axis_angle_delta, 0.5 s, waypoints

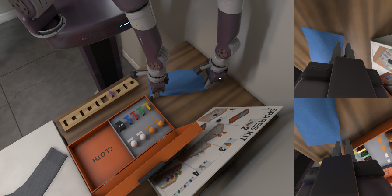R 385 85 56, 0 1 -100, 94 -34 0, 16. L 463 314 57, 1 0 -100, 92 -39 1, 16. Base. Camera 698 -140 710, -41 24 -88, 50 87 0

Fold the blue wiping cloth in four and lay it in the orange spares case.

right position: 2.5 1.2 1.5; rotation: 0.00 0.01 1.00 19.1
left position: -5.2 -0.3 1.4; rotation: 0.00 0.00 -1.00 18.3
base: 0.0 0.0 0.0
